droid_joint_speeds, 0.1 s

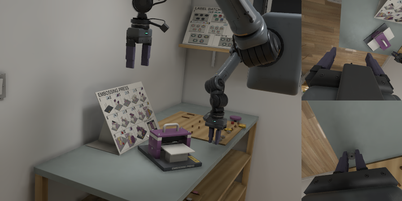R joints 77 50 -124 122 -55 -29 -108, 282 -241 888, 0 0 -100, 99 -12 0, 24. L joints -23 139 34 114 -69 39 146, 431 315 1300, 0 0 -100, 0 -100 0, 94. Torso joints 630. Base. Camera -181 1391 1459, 44 -87 -23, -88 -47 8

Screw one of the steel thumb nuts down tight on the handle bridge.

[0.31, -0.49, 0.20, 0.04, -0.40, 0.34, -0.40, 1.00, -0.01, 0.00, 0.01, 0.01, 0.01, 0.00, 0.02, 0.00, 0.000, 0.000, 0.000, 0.00]
